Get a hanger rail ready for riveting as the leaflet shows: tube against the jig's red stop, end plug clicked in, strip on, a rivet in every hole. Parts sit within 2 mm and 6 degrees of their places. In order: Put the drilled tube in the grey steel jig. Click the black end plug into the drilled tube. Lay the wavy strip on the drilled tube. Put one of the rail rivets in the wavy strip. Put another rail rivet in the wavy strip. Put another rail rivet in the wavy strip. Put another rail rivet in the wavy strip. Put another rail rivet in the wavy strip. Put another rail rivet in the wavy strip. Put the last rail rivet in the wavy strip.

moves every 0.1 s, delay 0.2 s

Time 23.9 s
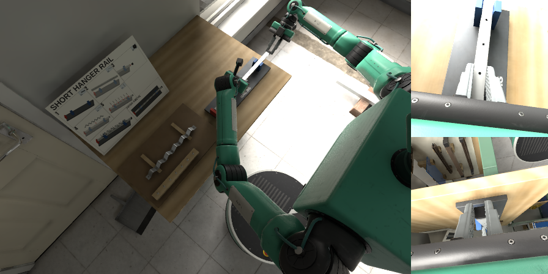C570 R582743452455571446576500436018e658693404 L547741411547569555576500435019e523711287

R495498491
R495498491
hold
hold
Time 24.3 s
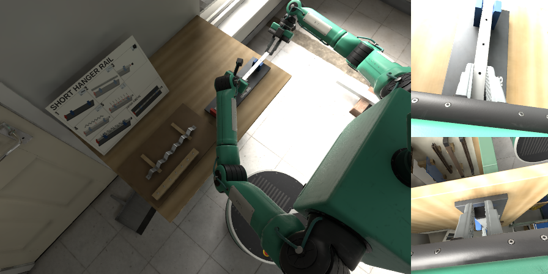C570 R581743451455572447576500435018e659693404 L547741411547569555576500435019e523711287

R497499495
R500499498
R501499500
R502499501
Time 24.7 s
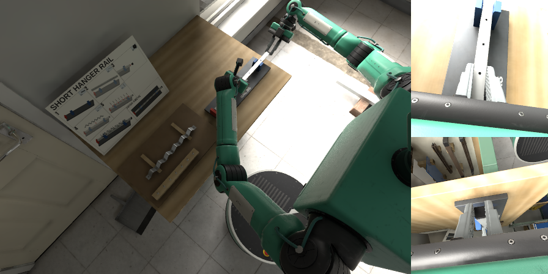C570 R581743451455571447576500435018e659693404 L547741411547569555576500435019e523711287

R502498501
R502498501
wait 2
R502498500
R501498499500500500523 L499499497500501500521
Le503499503
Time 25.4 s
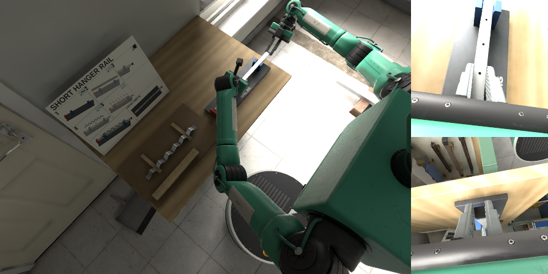C570 R581744451455571446577500436018e658693404 L547741411547569555576500435019e524711287

hold
L501499499
R501497499 L500497499
R506494505 L498485496
